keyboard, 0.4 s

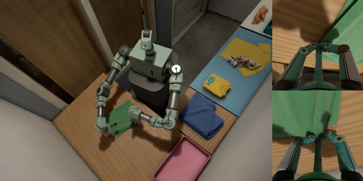R -452 1388 324, 0 100 0, -1 0 -100, 1, tips 0 -8 145, 15 6 145, 0 1 145. L -206 1382 414, 0 100 0, -100 0 -5, 4, tips 0 19 144, 5 3 146, -5 2 146. Base. Camera 2204, -14 88 45, 99 16 0

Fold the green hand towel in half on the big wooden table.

R> d2 r17 w8 q2 z26 L> a4 r22 w13 q1 z26
